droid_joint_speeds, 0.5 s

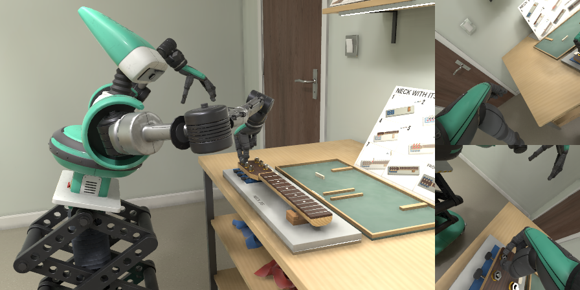R joints 121 56 -97 111 123 -63 -44, 471 -93 66, 0 -1 -100, -6 100 -1, 2, tips 14 34 124, 17 57 126, 7 44 64, -10 41 57, -21 41 52. L joints 110 75 -45 136 92 -104 58, 403 230 224, 0 0 -100, -100 0 0, 96, tips 15 12 123, 21 -106 124, 4 -106 125, -13 -107 122, -28 -104 102. Torso joints 115. Base. Camera 87 -1277 432, 24 94 -25, 97 -26 -5

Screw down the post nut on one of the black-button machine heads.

[0.39, 0.11, -0.28, 0.62, -1.38, 0.12, 2.66, 1.00, 0.000, 0.000, 0.000, 0.000, 0.000, 0.000, 0.000, 0.002, -0.001, -0.002, 0.002, -0.002, 0.000, 0.000, 0.000, 0.01, -0.01, 0.01, -0.01, 0.01, -0.01, 0.00, 0.00, 0.000, 0.000, 0.000, 0.000, 0.000, 0.000, 0.000, 0.000, 0.000, 0.000, 0.000, 0.000, 0.000, 0.000, 0.000, -0.003, 0.000, 0.000, 0.000]
